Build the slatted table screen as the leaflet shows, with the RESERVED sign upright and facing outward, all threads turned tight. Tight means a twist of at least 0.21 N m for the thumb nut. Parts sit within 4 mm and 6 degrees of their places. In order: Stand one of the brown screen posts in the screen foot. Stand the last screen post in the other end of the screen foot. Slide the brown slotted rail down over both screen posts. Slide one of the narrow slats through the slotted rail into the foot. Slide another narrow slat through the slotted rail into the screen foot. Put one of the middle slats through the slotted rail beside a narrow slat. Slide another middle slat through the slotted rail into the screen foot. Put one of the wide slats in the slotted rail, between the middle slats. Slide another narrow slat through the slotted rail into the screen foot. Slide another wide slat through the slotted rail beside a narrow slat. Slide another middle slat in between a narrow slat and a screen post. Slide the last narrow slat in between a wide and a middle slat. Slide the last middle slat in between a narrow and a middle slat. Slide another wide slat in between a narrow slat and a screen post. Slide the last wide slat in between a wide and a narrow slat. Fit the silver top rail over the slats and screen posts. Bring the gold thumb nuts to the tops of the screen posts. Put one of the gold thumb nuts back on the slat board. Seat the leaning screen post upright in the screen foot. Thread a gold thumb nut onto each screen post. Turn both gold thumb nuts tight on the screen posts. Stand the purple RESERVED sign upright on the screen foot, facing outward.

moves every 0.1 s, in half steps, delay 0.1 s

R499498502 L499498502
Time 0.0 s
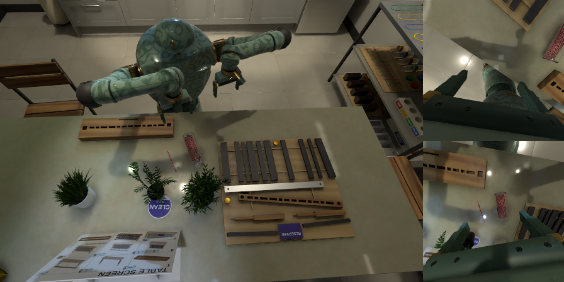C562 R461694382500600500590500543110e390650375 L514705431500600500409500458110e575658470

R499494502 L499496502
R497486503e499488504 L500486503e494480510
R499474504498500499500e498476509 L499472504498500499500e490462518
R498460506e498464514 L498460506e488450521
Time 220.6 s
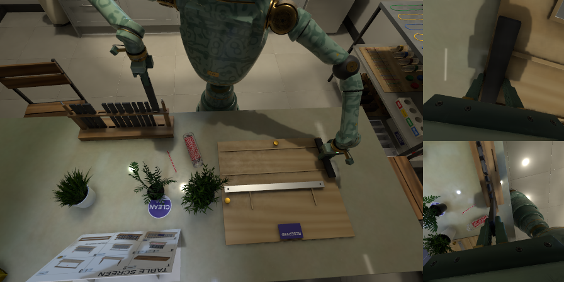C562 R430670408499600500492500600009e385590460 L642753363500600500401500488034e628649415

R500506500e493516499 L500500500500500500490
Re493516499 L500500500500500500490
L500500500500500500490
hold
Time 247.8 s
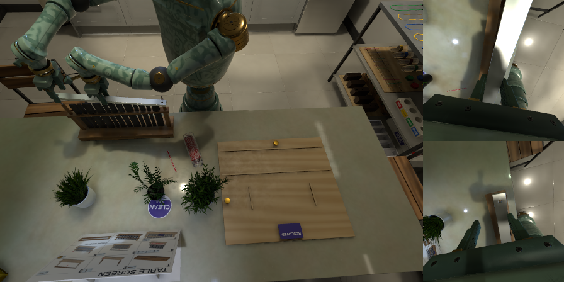C562 R340680398488599500493500600060e365620469 L378692404500600500497500600030e449650395

L499500510500490500500
L499508507
L500514506502490501500
L500516506
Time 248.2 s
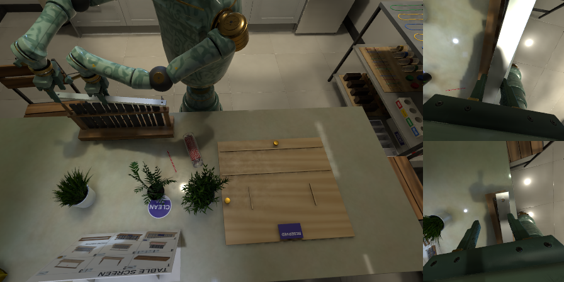C562 R340680398488599500493500600060e365620469 L378693405501600499495501600031e449650396

L500514503
L500508503
hold
hold
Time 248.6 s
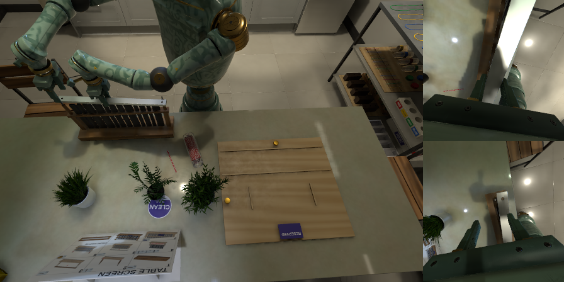C562 R340680398488599500493500600060e365620469 L378697405501600500494500600031e449652396

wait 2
L500500503
L500502503
L500504503
L500504503
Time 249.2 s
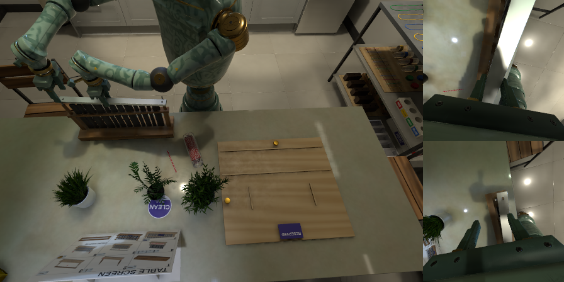C562 R340680398488599500493500600060e365620469 L378697406501600500494500600031e449652396

L500504503
hold
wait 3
L502502501
L502498501
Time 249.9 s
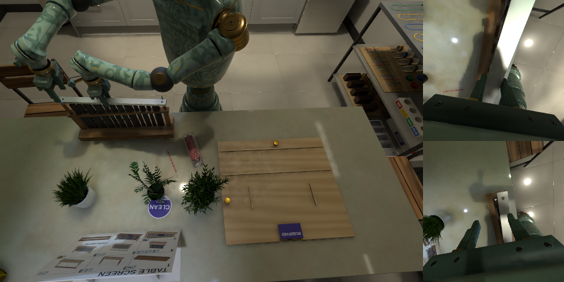C562 R340680398488599499493500600060e365620469 L378697406501600500494500600031e449652397

L502496501500494500500
L500494503
L500492503
hold
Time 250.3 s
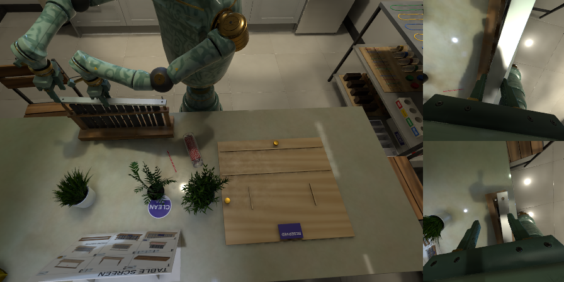C562 R340680398488599500493500600060e365620469 L378697406501600499494501600031e449652397

L500498500
L500500500502496501500
R502498501 L502502501502496504500
L502504501500496506500
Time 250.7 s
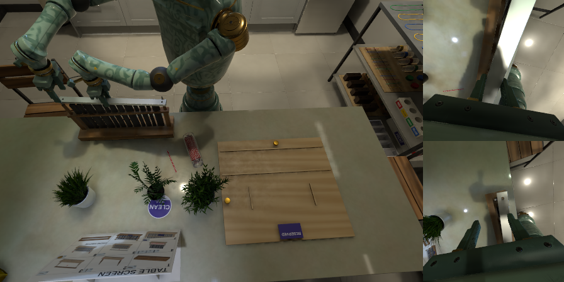C562 R340680398488599499493500600060e365620469 L378697405501600500494500600031e449652397

hold
hold
hold
hold
hold
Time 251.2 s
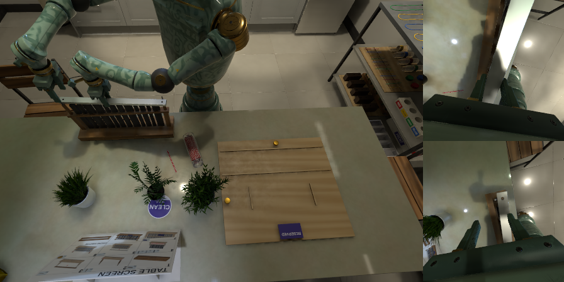C562 R340680398488599500493500600060e365620468 L378697405499600500495500600031e450653396

L500500503
L500498503
L500496503500494500500
L500494503
hold
L499496504502492501500
L499498504500492503500
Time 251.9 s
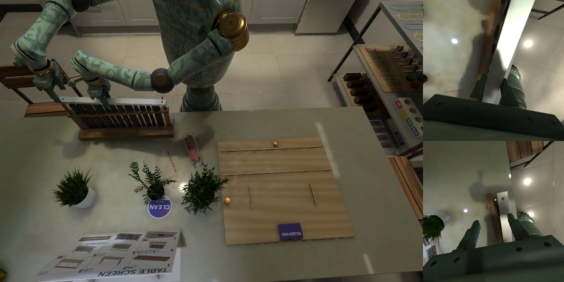C562 R340680398488599500493500600060e365620468 L378697406499600500494500600031e450653396

L499502504500494506500
L500502503500494506500
L500502503
hold
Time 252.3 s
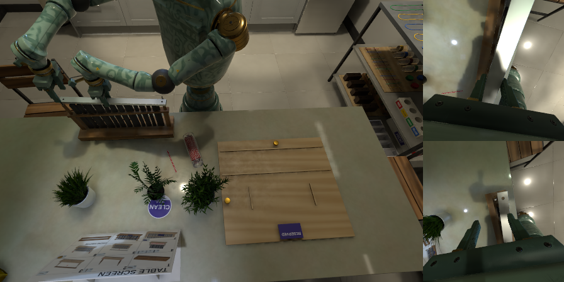C562 R340680398488599499493500600060e365619468 L378697406498600500494500600031e451653395

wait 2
L500500503
L500498503
L502496501
L500494500500494500500
L500494500500496500500
L500496500
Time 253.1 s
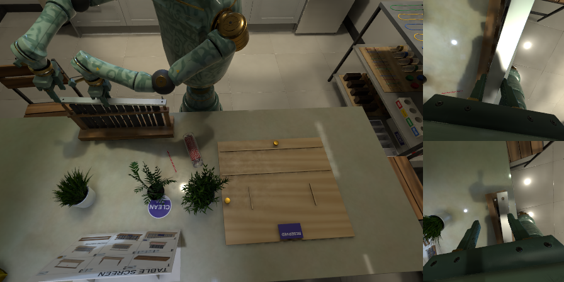C562 R340680398488599500493500600060e365620468 L378697405498600500494500600031e451653395

L500500500500496503500
L502504501500496506500
L502504501
L502504501500496503500
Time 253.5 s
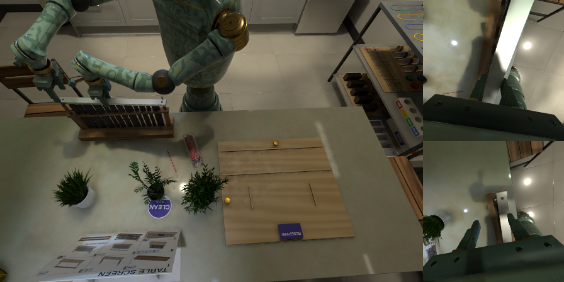C562 R340680398488599499493500600060e365619468 L378697405496600500494500600031e451654395

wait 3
L502502501
L502500501
L502496501
L500492503
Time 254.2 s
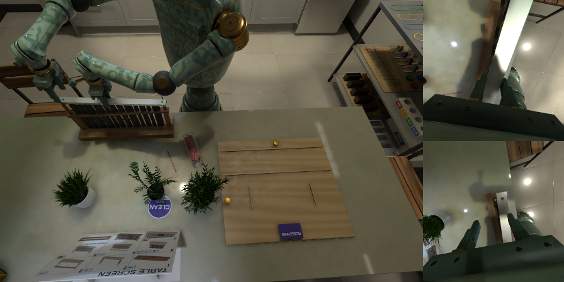C562 R340680398488599500493500600060e365620468 L378697405496600500494500600031e452654394

L500490506500494500500
L499492507
L499496507502494501500
L499500507500492503500
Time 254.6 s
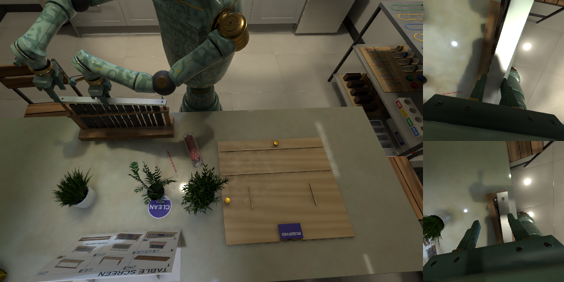C562 R340680398488599500493500600060e365620468 L378697406496600499494500600031e451654394

L499502504500492506500
L499502504
L500500503
L500500503500494503500
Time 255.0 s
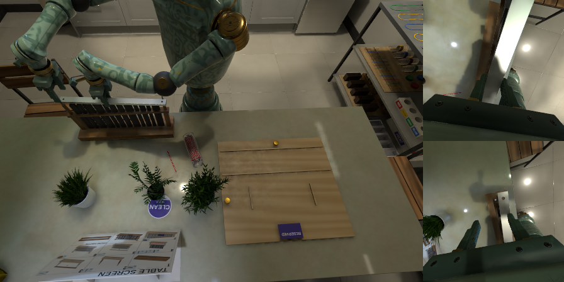C562 R340680398488599499493500600060e365620468 L378697406494600499493500600031e452655394

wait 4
L500498503
L500498503502494501500
L500496503
L500496500500496500500
L500496497500498500500
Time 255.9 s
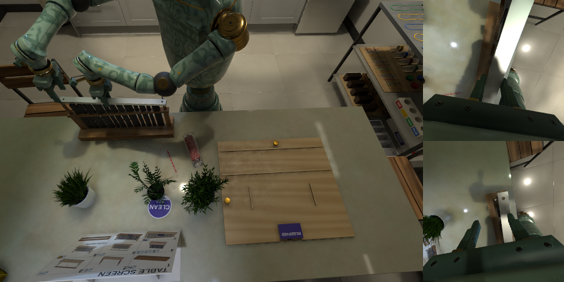C562 R340680398488599500493500600060e365620468 L378697406494600500493500600031e452655394

L501498498
L501500498500498503500
L500502500
L500504500499498504500
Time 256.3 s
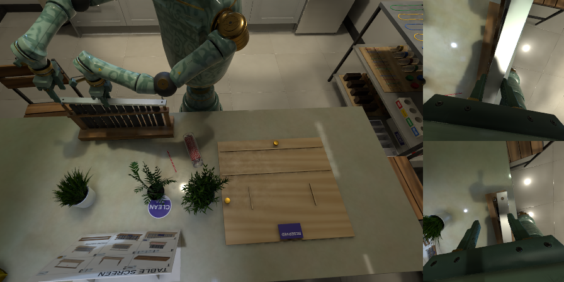C562 R340680398488599499493500600060e365619468 L378697405493600500494500600031e452655393

L502506501
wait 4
L500504500
L500500500
L502496501
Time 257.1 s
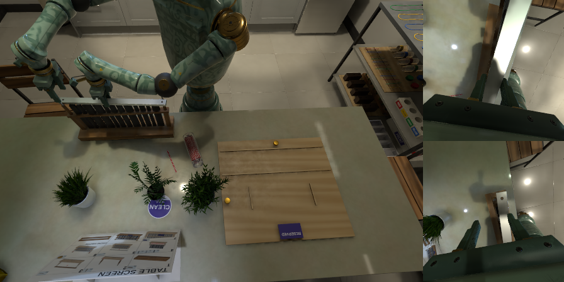C562 R340680398488599499493500600060e365620468 L378697405492600499495501600031e453656393

L500492503
L500492506500494500500
L501492508502492501500
L501496508502492501500
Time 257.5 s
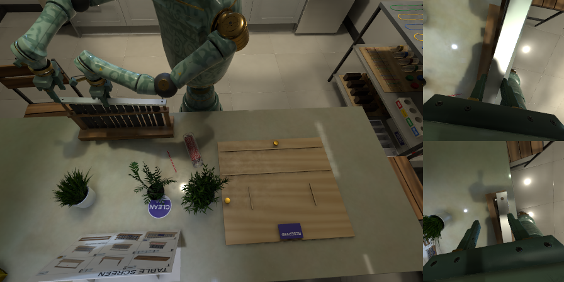C562 R340680398488599500493500600060e365620468 L378697405492600499494501600031e453655393

L499500507
L499502507502492504500
L500502506500492506500
hold
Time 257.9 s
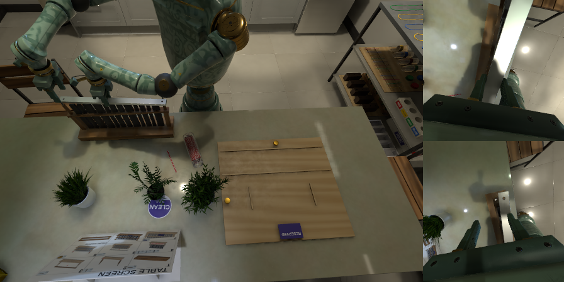C562 R340680398488599499493500600060e365619468 L378697406491600499493500600031e453656393

L500502503
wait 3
L500500503
L500498503
L500496500
L501494498501496498500
L500496497500498500500
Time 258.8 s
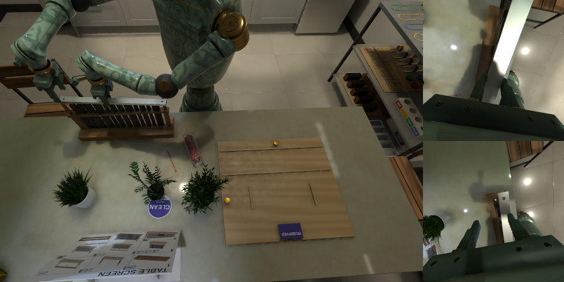C562 R340680398488599500493500600060e365620468 L378697406490600499493500600031e454656392

L500496497500500500500
L500500497500500503500
L501502498499500504500
L503504500499498504500
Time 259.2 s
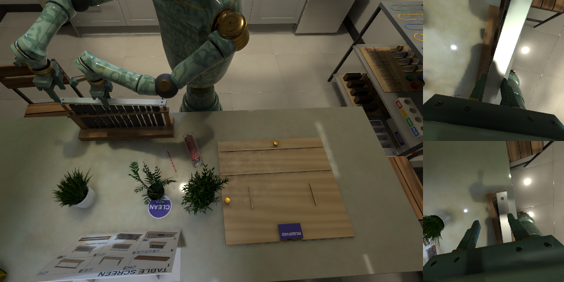C562 R340680398488599499493500600060e365619468 L378697405490600499494500600031e454656392

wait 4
L502502501
L502500501
L500496503
L500492503
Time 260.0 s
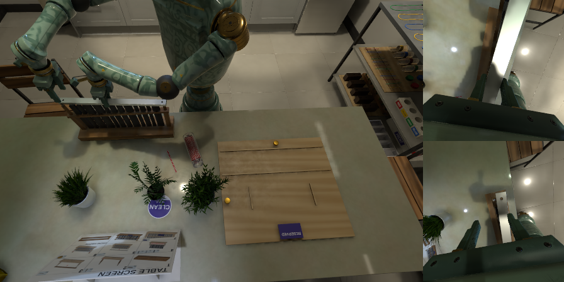C562 R340680398488599500493500600060e365620468 L378697405489599499495500600031e454657392

L499492507502492501500
L499492510502490501500
L501496511
L499500510502490501500
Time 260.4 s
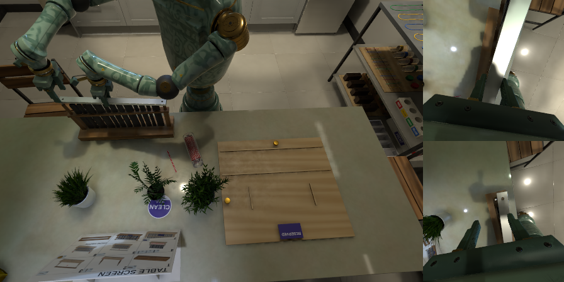C562 R340680398488599500493500600060e365620468 L378697406488599499494500600031e454657392

L499502507502490504500
L499502504500492506500
L500502503
hold
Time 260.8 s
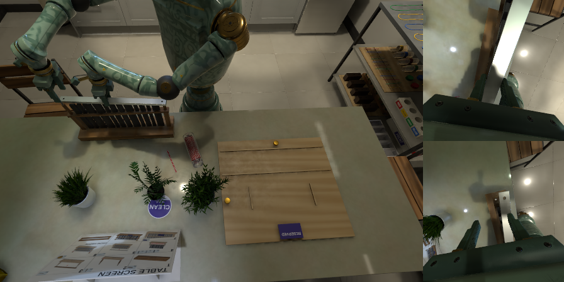C562 R340680398488599499493500600060e365619468 L378697406487599499492500600032e455657392

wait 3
L500496503
L500488503
L500474503500494503500
L500464503500494503500
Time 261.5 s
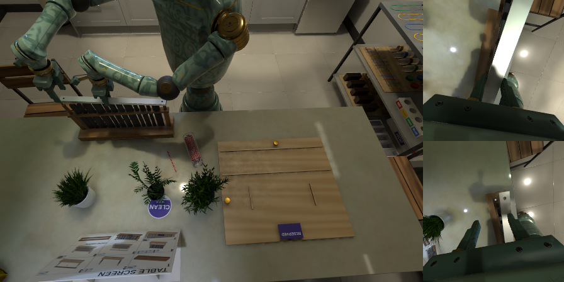C562 R340680398488599500493500600060e365620468 L378697406487599499492500600032e455657391

L500466503
L500476503
hold
hold
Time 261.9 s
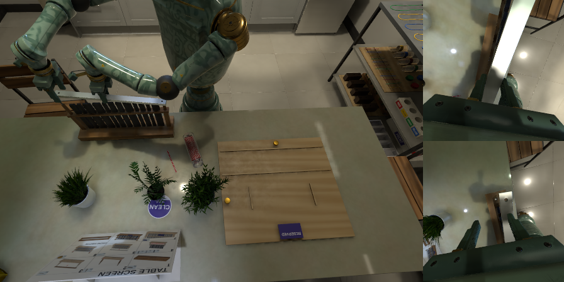C562 R340680398488599499493500600060e365620468 L378691406485599499492500600032e455655390

L500494503
L500494503502496501500
hold
hold
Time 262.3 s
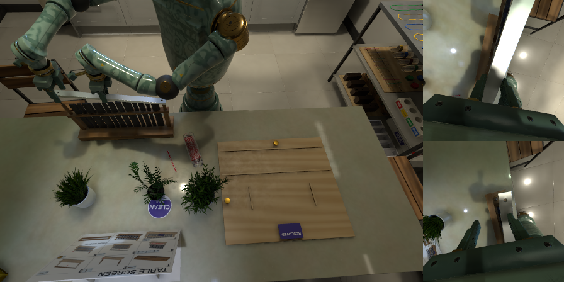C562 R340680398488599500493500600060e365620468 L378691406485599499492500600032e455655390

L505494488500496500500
L510490469500498500500
L516488448500500500500
L519490437500502500500
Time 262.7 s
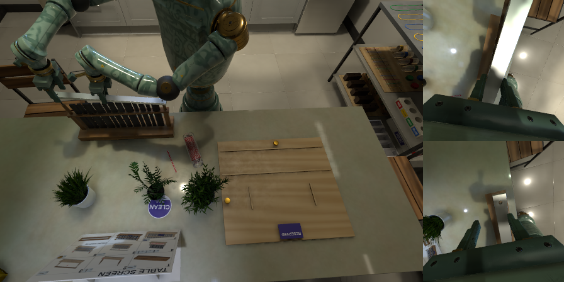C562 R340680398488599499493500600060e365620468 L378690403485599499492500600031e456655388

L516496456e517506483
L510500482
L504500498498500499500
L502498501
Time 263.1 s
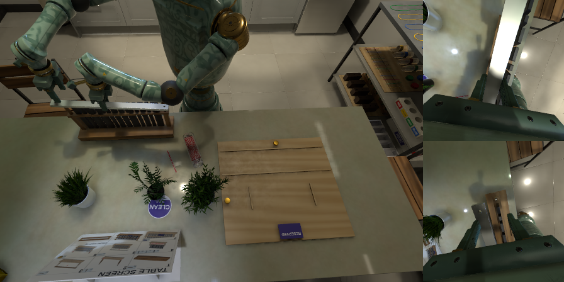C562 R340680398488599500493500600060e365619468 L381690394484599499493499600030e459656384

hold
hold
hold
hold
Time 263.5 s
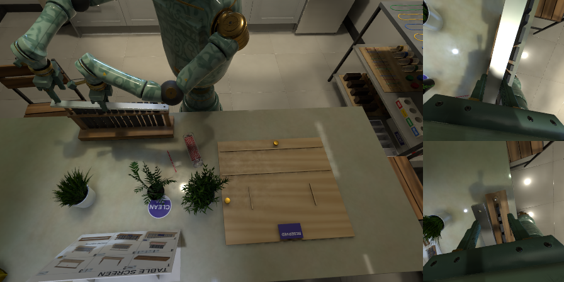C562 R340680398488599499493500600060e365619468 L381690394484599499493500600030e459656384

L503496503501500496500
L503496503501502493500
L502496501499502492500
L503498500499500492500
hold
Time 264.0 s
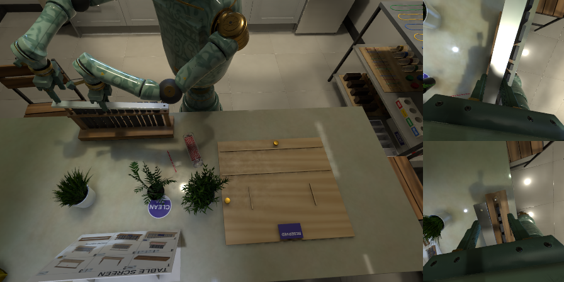C562 R340680398488599500493500600060e365619468 L382690394489599499494500600030e458654385

L502496501
hold
hold
hold
L499498507
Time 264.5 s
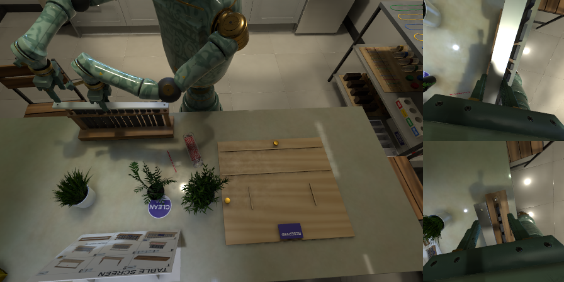C562 R340680398488599499493500600060e365619468 L382690394490600499493500600030e457654386

L496498515
L489500525501502498500
L484500534
L486500535500502500500
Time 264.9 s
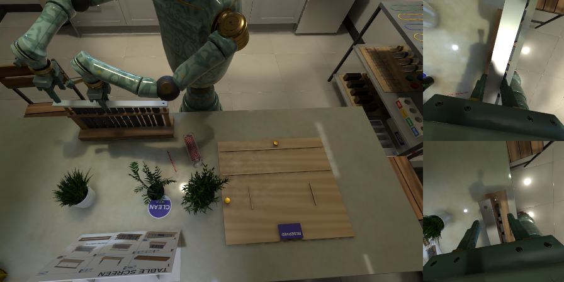C562 R340680398488599500493500600060e365619468 L380691398491600500494500600030e456654387

L488498529
L494498519
L498498509
hold
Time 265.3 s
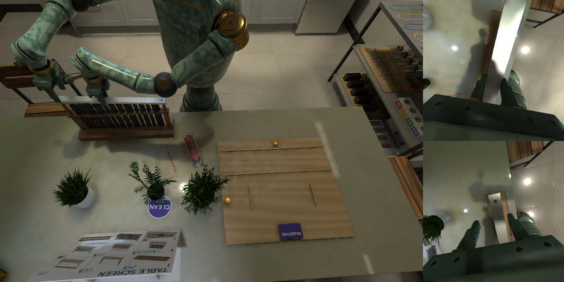C562 R340680398488599499493500600060e365619468 L378692403491600499495500600030e453653391

hold
hold
hold
hold
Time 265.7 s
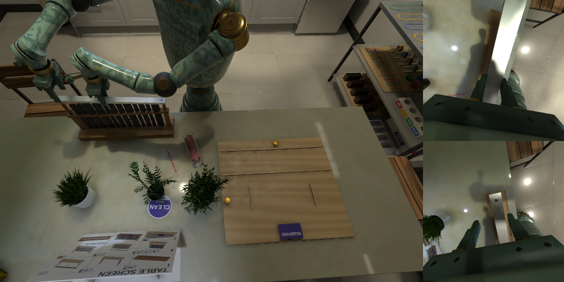C562 R340680398488599499493500600060e365619468 L377692403491600500495500600030e453653391

hold
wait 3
L500500503500496500500
L500502503
L500508503
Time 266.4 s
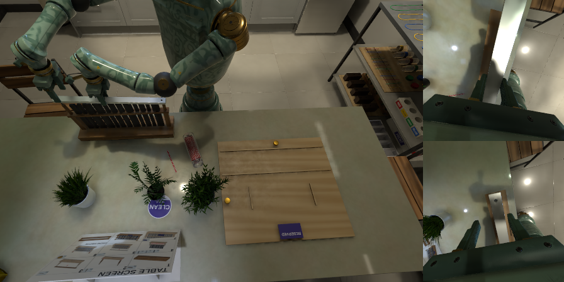C562 R340680398488599500493500600060e365619468 L377692403491600499495500600030e453653392

L502514501
L502516501
L502514501
L500508503
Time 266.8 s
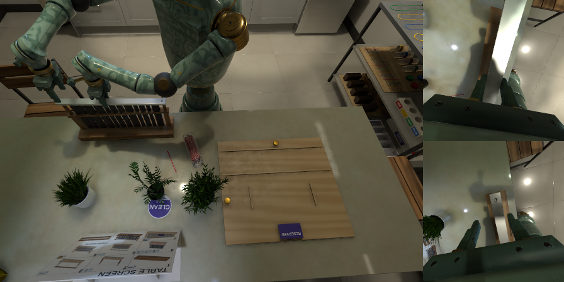C562 R340680398488599500493500600060e365619468 L377696403492600499495500600030e453654392

L502502501
hold
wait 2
L500494503
L500490503
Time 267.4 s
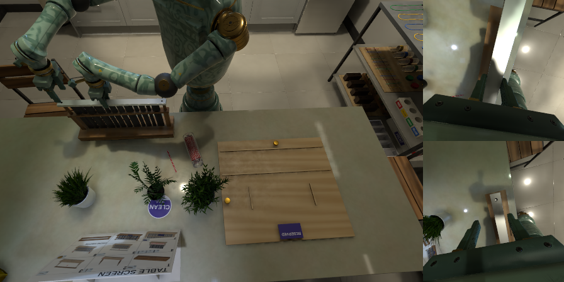C562 R340680398488599499493500600060e365619468 L378697403492600500495500600030e453655392

L500488503499498504500
L502486501
hold
L500492500502498501500
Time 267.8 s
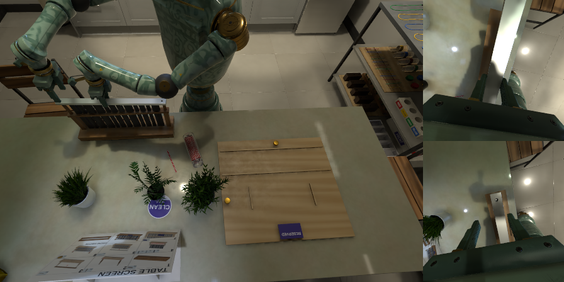C562 R340680398488599499493500600060e365620468 L377695403489599499495501600030e454655392

L500496500
L500500500
L502502501500498503500
L502502501500498506500
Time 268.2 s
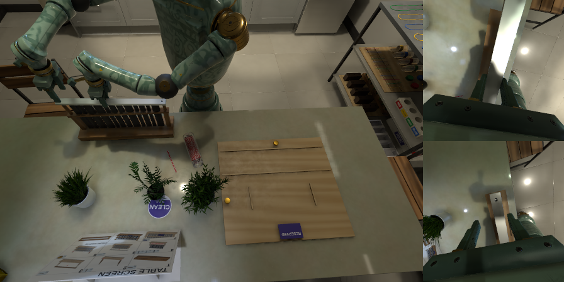C562 R340680398488599499493500600060e365619468 L377695403489599500495500600030e454655391

hold
L502500501499498504500
hold
hold
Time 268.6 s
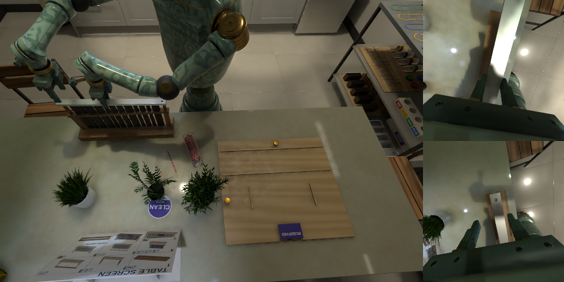C562 R340680398488599499493500600060e365619468 L378696403487599499495500600030e455656391

hold
L500494500
L499492502
L500492503
L502492504500496500500
